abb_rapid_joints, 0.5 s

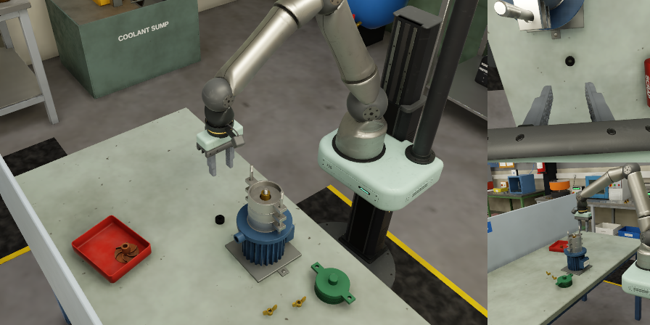R joints 37 22 34 103 -14 60 -85, 516 -83 220, 0 0 -100, 100 -6 0, 42. Torso joints 461. Base. Camera 1121 710 1117, -49 -57 -66, -76 65 1
MoveAbsJ [37.2,21.6,34.0,102.9,-13.6,60.0,-84.8], vmax, fine, tool0;
g_MoveTo 42.3;
Set_torso [460.7];
Set_base [0.0,0.0,0.0];

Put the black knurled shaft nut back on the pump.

MoveAbsJ [34.4,32.2,29.2,109.0,-21.9,44.4,-79.7], vmax, fine, tool0;
Set_base [0.0,-0.1,0.0];
